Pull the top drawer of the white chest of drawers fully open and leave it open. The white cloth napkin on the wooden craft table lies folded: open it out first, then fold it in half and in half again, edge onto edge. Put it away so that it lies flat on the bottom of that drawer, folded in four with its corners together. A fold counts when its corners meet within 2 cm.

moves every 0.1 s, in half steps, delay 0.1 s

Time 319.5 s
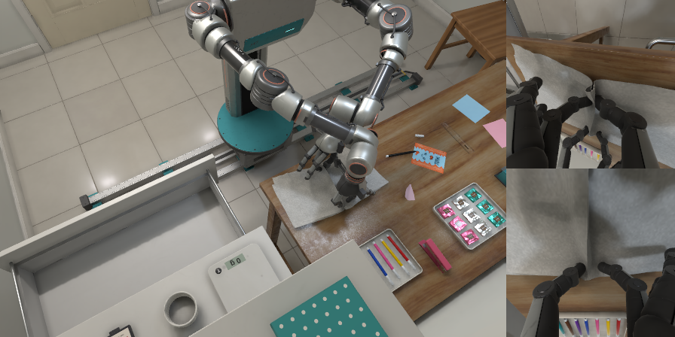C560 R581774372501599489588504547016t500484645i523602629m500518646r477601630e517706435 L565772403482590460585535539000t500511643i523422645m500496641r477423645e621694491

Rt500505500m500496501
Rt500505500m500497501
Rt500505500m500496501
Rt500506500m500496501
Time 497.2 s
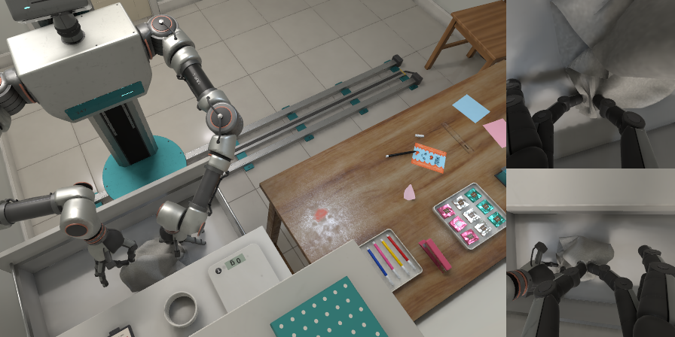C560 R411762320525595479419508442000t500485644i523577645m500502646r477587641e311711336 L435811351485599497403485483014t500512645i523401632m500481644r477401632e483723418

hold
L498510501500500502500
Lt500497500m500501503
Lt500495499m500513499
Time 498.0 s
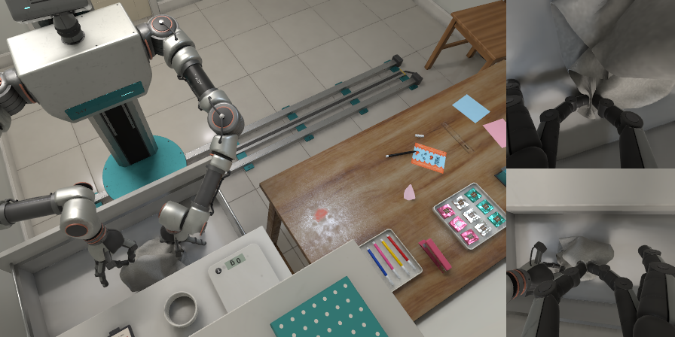C560 R411762320525595479419508442000t500485644i523577645m500502646r477587641e311711336 L435812351484599497403484483001t500510645i523400631m500491644r477401631e484724418

Lr500507507
Li500500499
Lt500497499i500501501
Lr500505503
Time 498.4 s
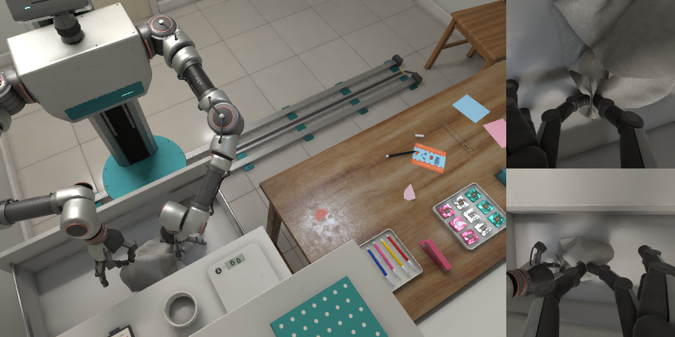C560 R411762320525595479419508442000t500485644i523577645m500502646r477587641e311711336 L435812351485599497403484483001t500511645i523400630m500492644r477402633e484724418

Li500501502r500498498
Lr500494494
Lr500498497
hold
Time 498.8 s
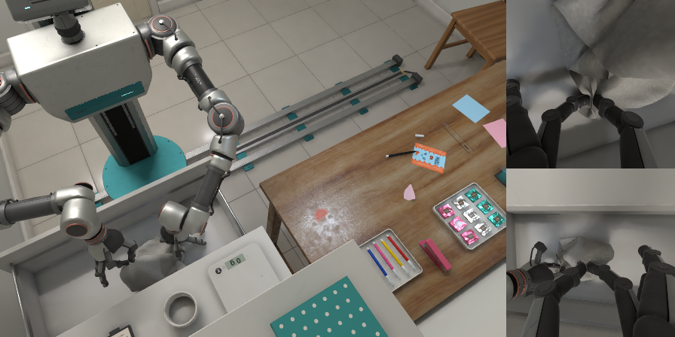C560 R411762320525595479419508442000t500485644i523577645m500502646r477587641e311711336 L435812351484599497403484483001t500511645i523400631m500492644r477399630e484724418

R495484505500500502500 L497500503i500502501
R485462511501502504500 L497488505i500503502r500501501
R479444518502502507500 L494476509i500504502r500501502
R476434523504500509500e494454501 L489466510498498500500i500501500e506490499
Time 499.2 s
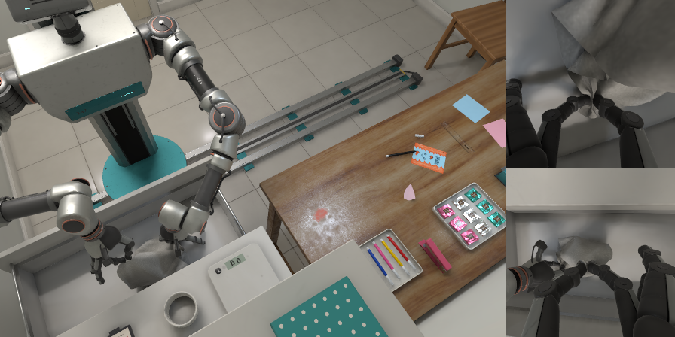C560 R408757321523595480418507443000t500485644i523577645m500502646r477587641e310709336 L434810351484599497403484483001t500511645i523402633m500493644r477400630e485723419

R473434524504500509500 L487466511i500498499e507468498
R473434526504502507500 L486468515499500498500e507462498
R472436530505500505500 L484468517497500497500e508466500
R471438532505500503500 L481468518495498497500
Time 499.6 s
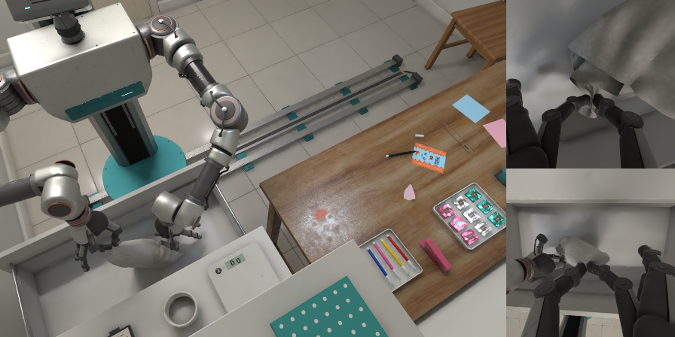C560 R403744326518597482418504443000t500485644i523577645m500502646r477587641e308700336 L432804354485599496403484483001t500511645i523401632m500493644r477401632e487717419

R472440536506500501500 L481472518
R472442536508500502500 L482474516496498499500
R471442536508500502500 L484476515497500497500
R471442536508498502500 L486478513497500497500
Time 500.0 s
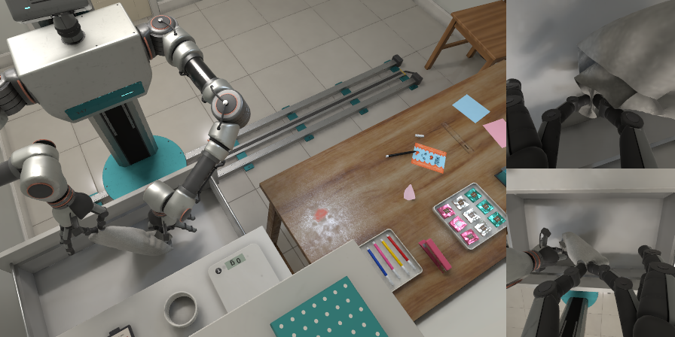C560 R397731334516598485418505443000t500485644i523577645m500502646r477587641e304693337 L428797357487599492403486482001t500511645i523401632m500493644r477401632e488711419

R473446535506498499500 L486482513
R478454532506500499500 L489482512498500500500
R482462524506500501500 L492484508499498498500
R485468519 L492488506
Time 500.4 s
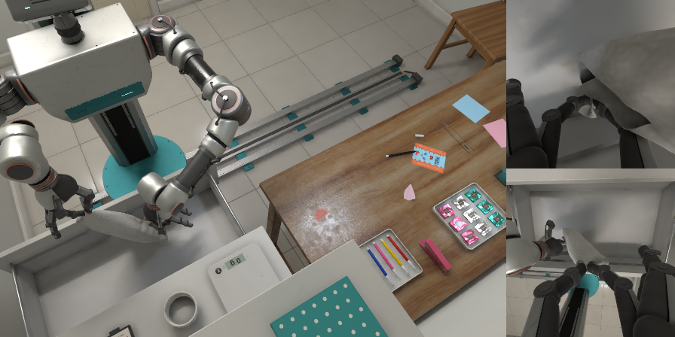C560 R390718342516598490418508443000t500485644i523577645m500502646r477587641e300688339 L425792360489599489402487482001t500511645i523401632m500493644r477401632e489707419

R489482512504500501500 L493494504500500500500
hold
L500500500
hold
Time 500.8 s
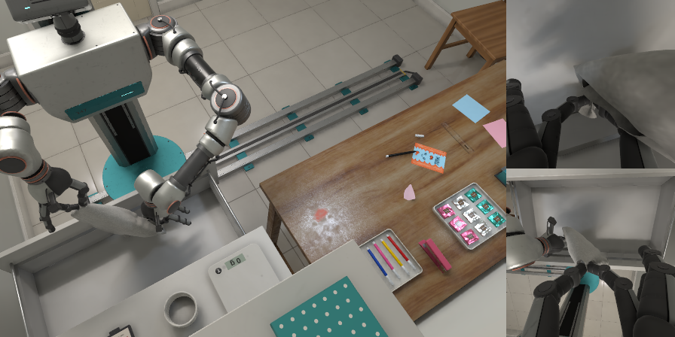C560 R388715344516598492418509443000t500485644i523577645m500502646r477587641e298686340 L423791361489599489402487482001t500511645i523401632m500493644r477401632e488705419

hold
hold
hold
L500500500498500500500
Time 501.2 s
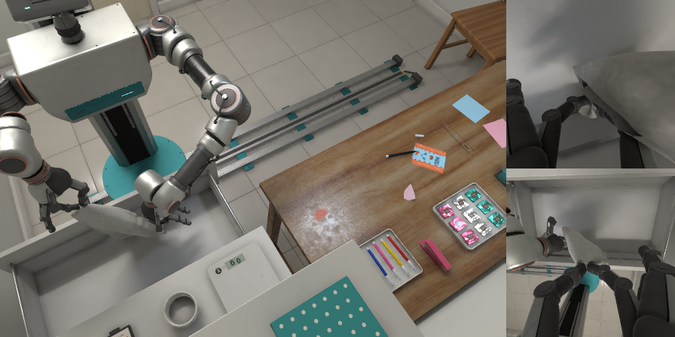C560 R388715344516598492418509443000t500485644i523577645m500502646r477587641e299686339 L423791361489599489402487482001t500511645i523401632m500493644r477401632e488705419

hold
R500498500
hold
hold
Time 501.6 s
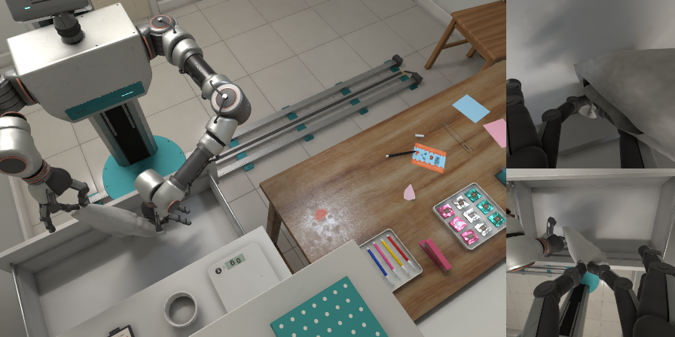C560 R389715344516598492418509443000t500485644i523577645m500502646r477587641e299686339 L423791361489599488402487482001t500511645i523401632m500493644r477401632e489705419

hold
hold
hold
R498520501e489502501 L500510500
R494538499e485514501 L500520502
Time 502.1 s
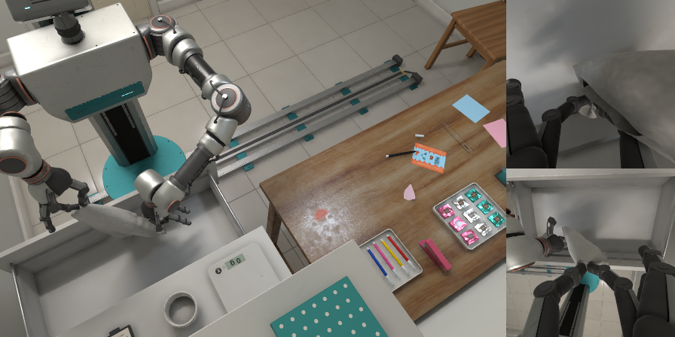C560 R389715344516598492418509443000t500485644i523577645m500502646r477587641e299685339 L423791361489599488402487482001t500511645i523401632m500493644r477401632e489705419

R499540485498500500500 L500526502
R509534473 L502528499
R517524465498500500500 L506524493
R520514460496500499500 L511520488
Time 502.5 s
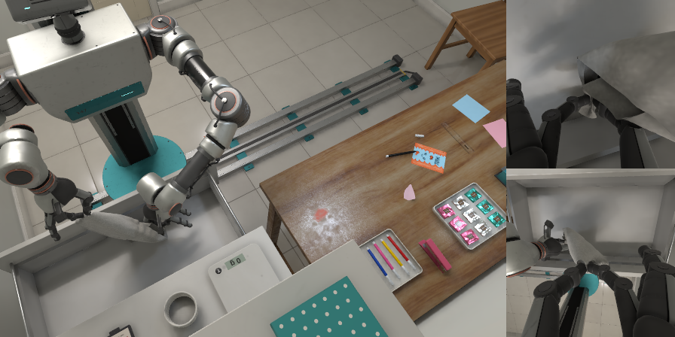C560 R389723340516598491418508443000t500485644i523577645m500502646r477587641e297689339 L424797361489599488402487482001t500511645i523401632m500493644r477401632e488708419

R523510458497500497500 L514516485
R523508458497500497500 L515512483
R523510458495500497500 L515510479
R522516460 L517508480
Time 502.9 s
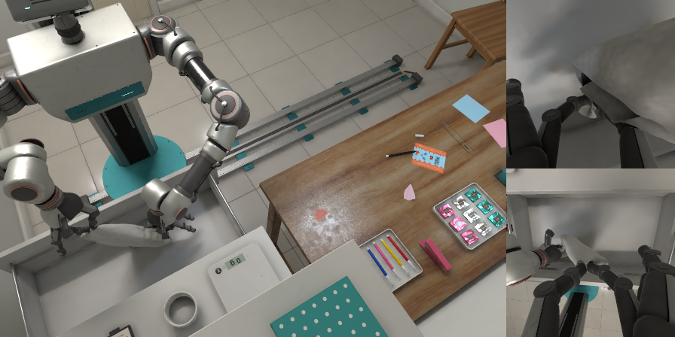C560 R394726331517598489419508443000t500485644i523577645m500502646r477587641e301691338 L427800357489599488402487482001t500511645i523401632m500493644r477401632e488711419

R519522464494500499500 L517510482
R519528466494500499500 L517512482
R518532467495502497500 L516514485
R516532469495500497500 L515514487
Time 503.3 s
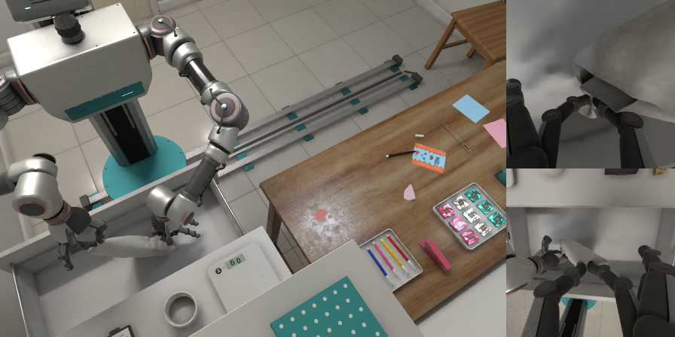C560 R399731323519597486419507442000t500485644i523577645m500502646r477587641e305695337 L431802353489599488402487482001t500511645i523401632m500493644r477401632e487714419

R516532469495500497500 L515516491
R517532471495500497500 L509516496
R514526475495500497500e504506499 L509516498
R509520480e504506499 L506514499
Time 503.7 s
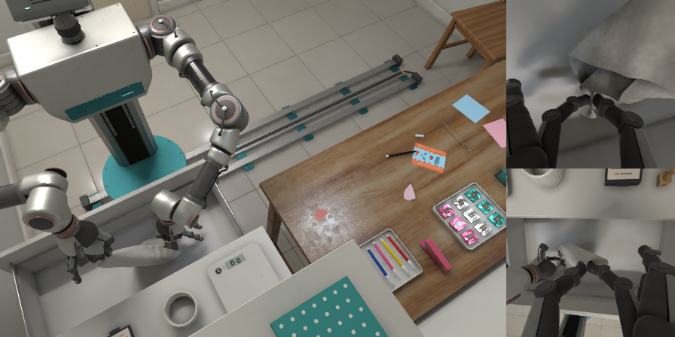C560 R403738317521596483419507442000t500485644i523577645m500502646r477587641e307699336 L433806352489599488402487482001t500511645i523401632m500493644r477401632e487716419

R505510489e504506499
R501504496498500500500
R500500500
R500500502 L500500500
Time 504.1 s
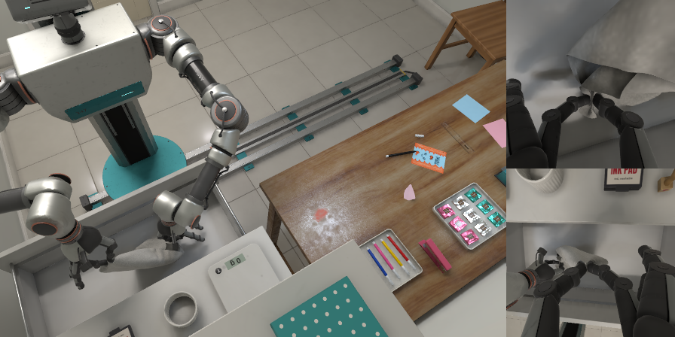C560 R404740314521596481419507442000t500485644i523577645m500502646r477587641e308700336 L434807352489599488402487482001t500511645i523401632m500493644r477401632e487717419

hold
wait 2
R500498500
hold
hold
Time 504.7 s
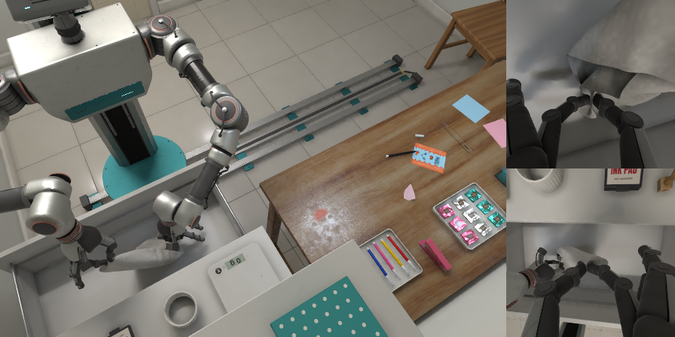C560 R404740314521596481419507442000t500485644i523577645m500502646r477587641e307700336 L434807352489599488402487482001t500511645i523401632m500493644r477401632e487717419

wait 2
R504514483495500497500
R509528465489502495500
R509536455487502493500
R509538455487500493500
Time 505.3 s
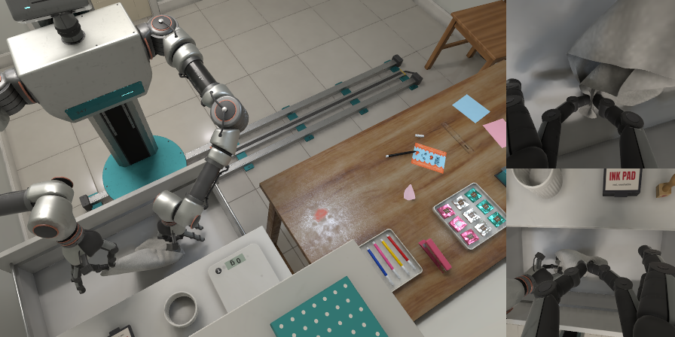C560 R405743311523595477419506442000t500485644i523577645m500502646r477587641e308702336 L434807352489599488402487482001t500511645i523401632m500493644r477401632e487717419

R507544463485500492500
R505552472485500492500
R500558484487502493500e483532504
R498560493489502493500e483528504
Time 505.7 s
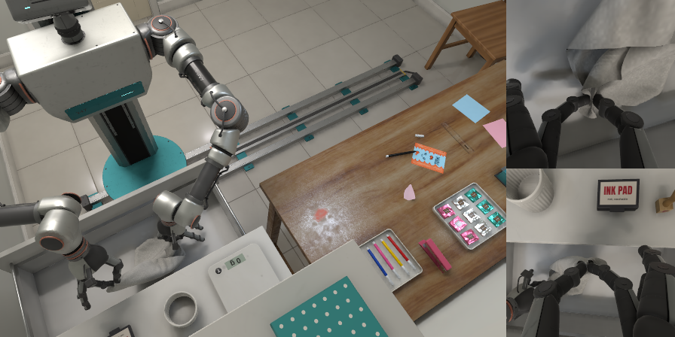C560 R407751303527591470419505442000t500485644i523577645m500502646r477587641e307709336 L434807352489599488402487482001t500511645i523401632m500493644r477401632e487717419

R496560501489500495500
R495562503491500496500
R495558503491500494500
R496554501491502496500
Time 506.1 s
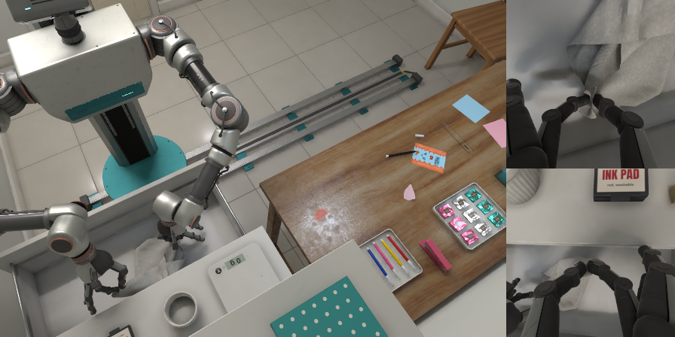C560 R406766301531587462419504442000t500485644i523577645m500502646r477587641e303716337 L434807352489599488402487482001t500511645i523401632m500493644r477401632e487718419

R498544501493500496500
R500534502495500497500
R498520501
hold
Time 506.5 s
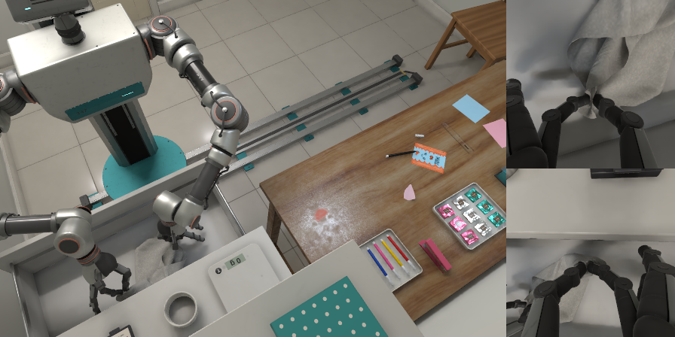C560 R405776301534584457419503442000t500485644i523577645m500502646r477587641e301723339 L434807352489599488402487482001t500511645i523401632m500493644r477401632e487718419

hold
hold
hold
R495522497
R489546495498500500500e492518506
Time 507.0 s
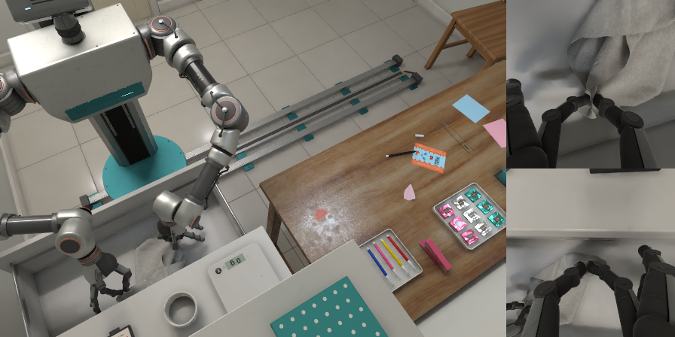C560 R405777301534583456418503442000t500485644i523577645m500502646r477587641e301723339 L434807352489599488402487482001t500511645i523401632m500493644r477401632e487718419

R485558492497500497500e490522508
R485558492e486538513
R485560494e489554518
R485560492496500499500e491556520
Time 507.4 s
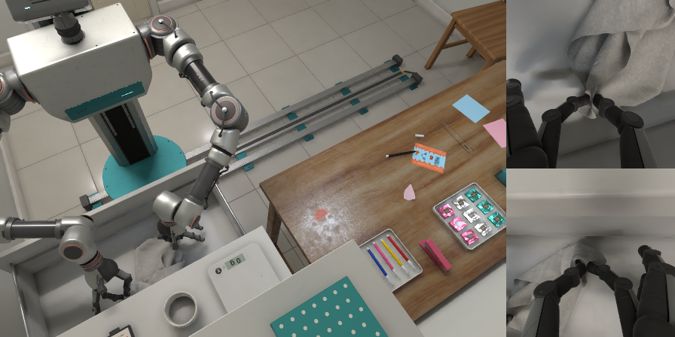C560 R402789300535583456418503442000t500485644i523577645m500502646r477587641e299729341 L434807352489599488402487482001t500511645i523401632m500493644r477401632e487717419

R487556493e491552520
R487550495e493544519
R491542496499502498500e494538517
R493532496e494534517
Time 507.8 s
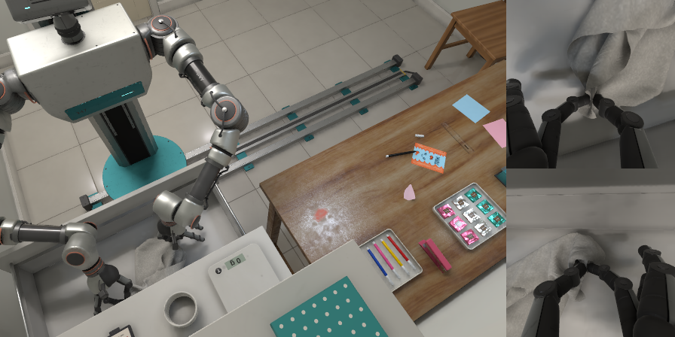C560 R399801298535582454418502442000t500485644i523577645m500502646r477587641e297740345 L434807352489599488402487482001t500511645i523401632m500493644r477401632e487717419

R496518499498500500500e497524512
R498506500
hold
hold
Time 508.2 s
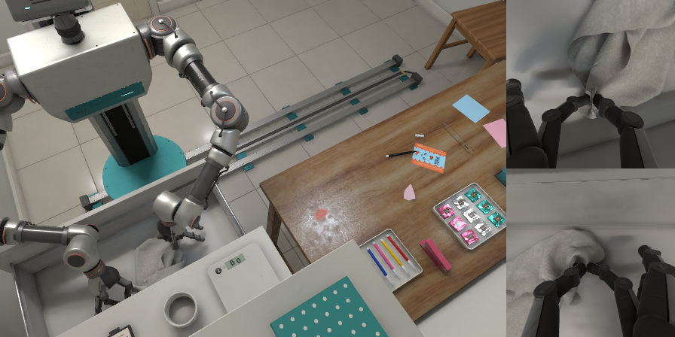C560 R399804298535581453418502442000t500485644i523577645m500502646r477587641e297745347 L434807352489599488402487482001t500511645i523401632m500493644r477401632e487718419

hold
Rm500456459
Rt500524486i500507497m500469475r500504497
Rt500500497i500514492m500502495r500511492
Rt500482500i500521487m500528501
Rt500478501m500533502
Rt500478502i500511492m500532503
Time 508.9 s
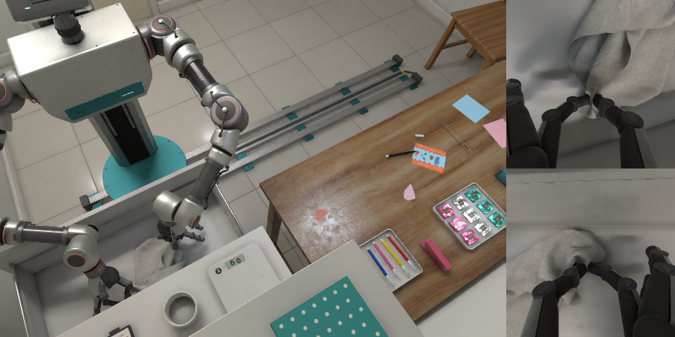C560 R399804298535581453418502442004t500484643i523589639m500506643r477594637e297745347 L434807352489599488402487482001t500511645i523401632m500493644r477401632e487718419

Rt500488501i500507494m500515501r500504496
Rt500496500m500504500r500504496
Rm500499500
hold
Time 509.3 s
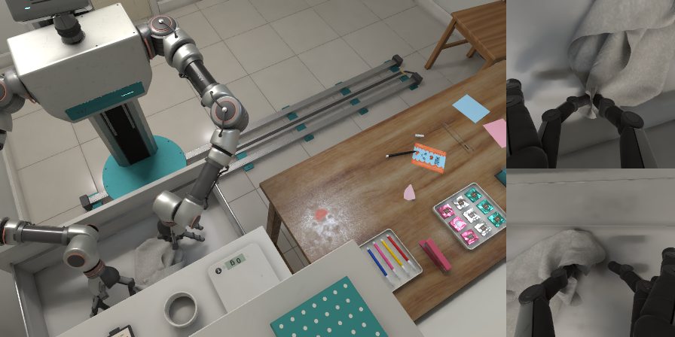C560 R399804298535581453418502442052t500465645i523601630m500535647r477597634e297745347 L434807352489599488402487482001t500511645i523401632m500493644r477401632e487718419

hold
Rm500499500r500504497
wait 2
R484488515t500505500m500495500r500504496
R470478532502500500500
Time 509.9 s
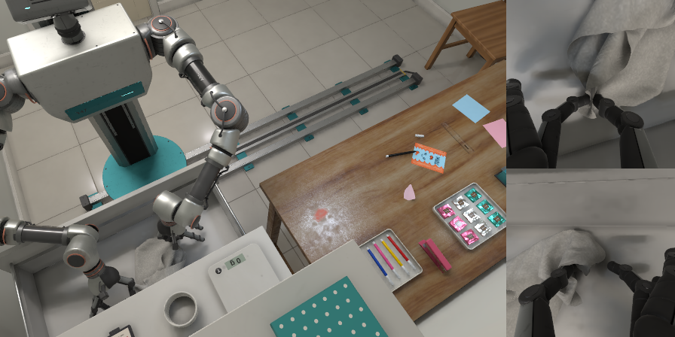C560 R399804298535581453418502442050t500465645i523603629m500533647r477599632e297745347 L434807352489599488402487482001t500511645i523401632m500493644r477401632e487718419

R470474546509500504500m500495500r500503497
R481474551519500507500t500505500m500495500
R496478549525500508500i500500501m500494499e503472486
R505482545526500511500t500516496i500498502m500476492r500501499e519472482
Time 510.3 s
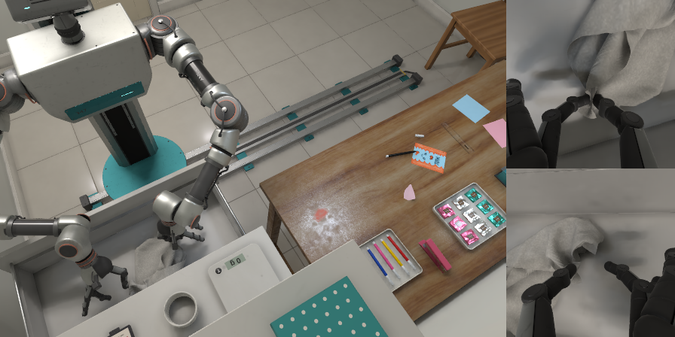C560 R393799307533585459418504443041t500470645i523603629m500528647r477599633e290742348 L434807352489599488402487482001t500511645i523401632m500493644r477401632e487718419

R510484544528500511500t500503499i500500501m500496499r500504497
R512486542528500511500t500500501m500504501r500503498
R516492545528500511500t500495502r500504496
R519500548528500511500m500507502r500503497
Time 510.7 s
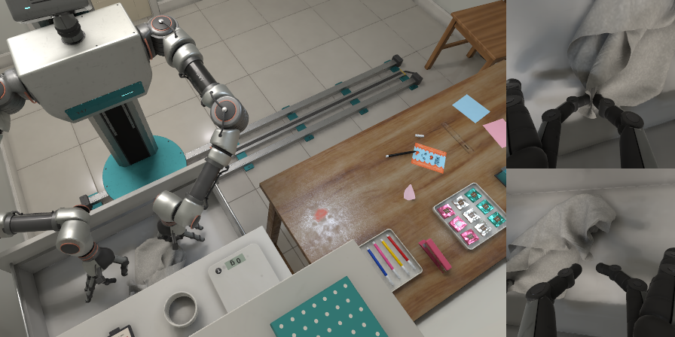C560 R394796317526593476418509444024t500477644i523603629m500518645r477599632e294737344 L434807352489599488402487482001t500511645i523401632m500493644r477401632e487718419

R522510551528500511500i500502498
R525520549526500511500i500502498
R526522546520500509500
R523520539519500507500
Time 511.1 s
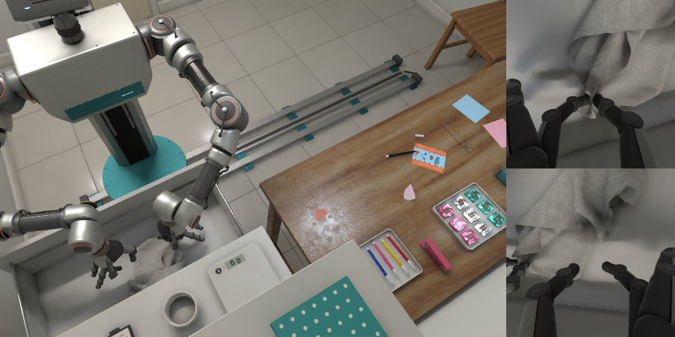C560 R399798328519598496417514447034t500473645i523601631m500525646r477602629e303738343 L434807352489599488402487482001t500511645i523401632m500493644r477401632e487717419

R519516533515500506500
R513512524511500505500e521500497
R507506512
hold
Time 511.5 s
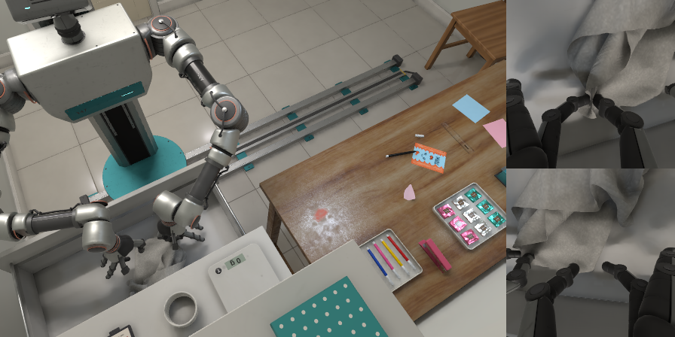C560 R403802336514599507416515448034t500473645i523601631m500525646r477602629e309740343 L434807352489599488402487482001t500511645i523401632m500493644r477401632e487718419

hold
R497506497497502505500
R494512492495504511500
R494516490494504515500
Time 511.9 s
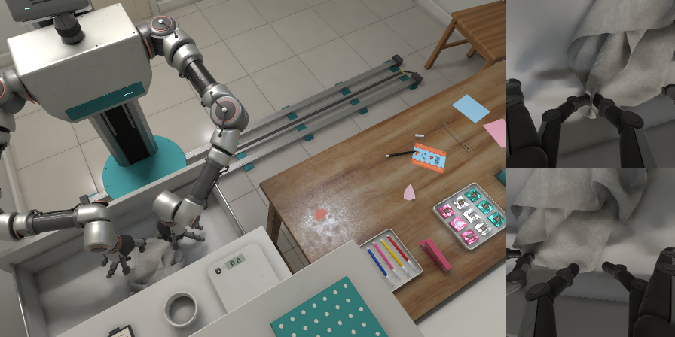C560 R402802336512599507415514449034t500473645i523601631m500525646r477602629e310739342 L434807352489599488402487482001t500511645i523401632m500493644r477401632e487718419

R493518488492504515500
R494526490493504511500
R497530495496502507500
R499528498
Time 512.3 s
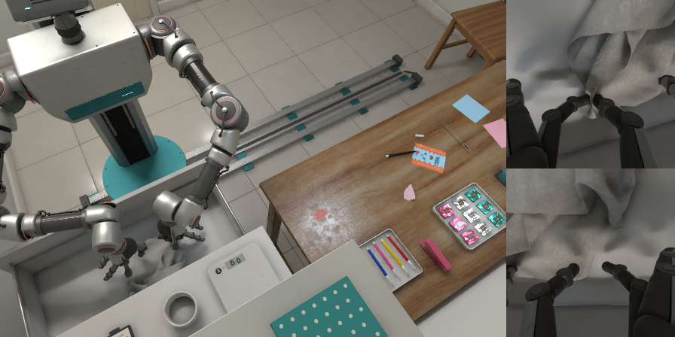C560 R401807334503600502413503451034t500473645i523601631m500525646r477602629e315740343 L434807352489599488402487482001t500511645i523401632m500493644r477401632e487718419

R500520498
R502512492
R504504483
R507500479
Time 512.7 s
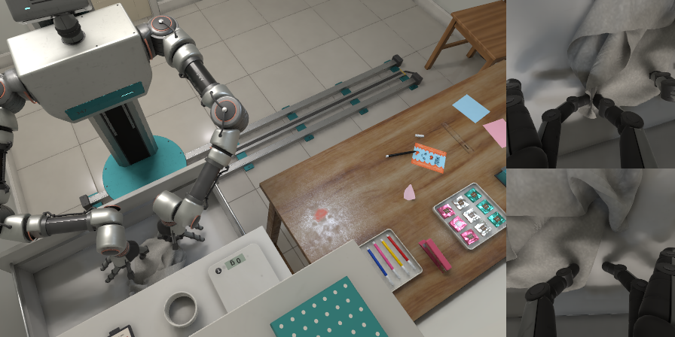C560 R401811333501600501413501451034t500473645i523601631m500525646r477602629e316742343 L434807352489599488402487482001t500511645i523401632m500493644r477401632e487718419

R508500477
R506500477
R506500477t500499500
R507500479
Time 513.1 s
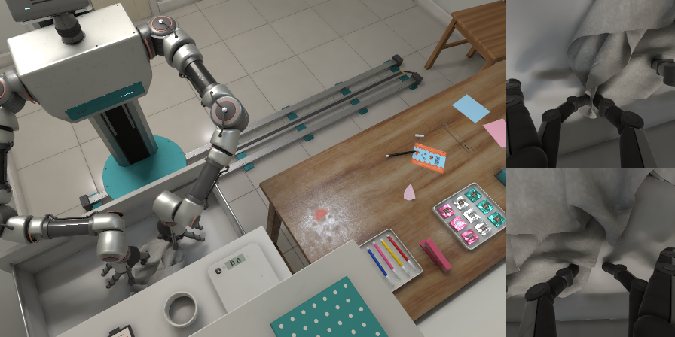C560 R402811328501600501413501451034t500473645i523601631m500525646r477602629e318742343 L434807352489599488402487482001t500511645i523401632m500493644r477401632e487718419

R507500479
R508500477
R505500479
R503500486
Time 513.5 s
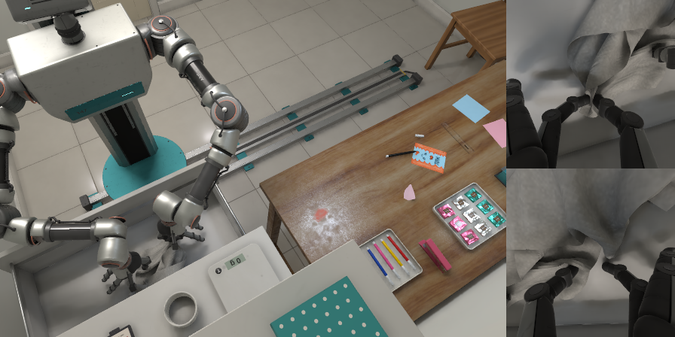C560 R404811323501600501413502451035t500472645i523601631m500525646r477602629e321741343 L434807352489599488402487482001t500511645i523401632m500493644r477401632e487718419

Rt500501499e502492499
hold
Rt500501499
Rt500501500
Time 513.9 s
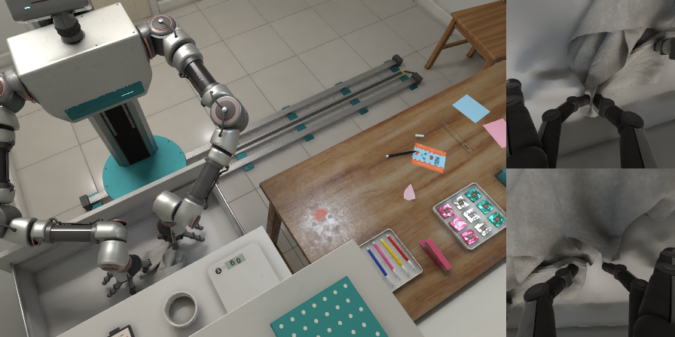C560 R405811321501600501413501451035t500472645i523601631m500525646r477602629e322740343 L434807352489599488402487482001t500511645i523401632m500493644r477401632e487717419

hold
R500492502t500494500m500507500
R497474505t500491500m500508500
R496464516t500492500
R498464526501502496500t500496500
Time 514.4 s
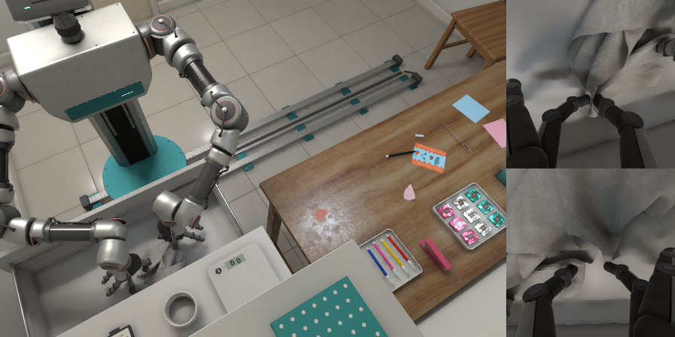C560 R404809322501600501413501451042t500469645i523601631m500530647r477602629e321739342 L434807352489599488402487482001t500511645i523401632m500493644r477401632e487717419

R500472533504504493500
R502484535506504493500
R502492533506504493500
R503494530504502493500
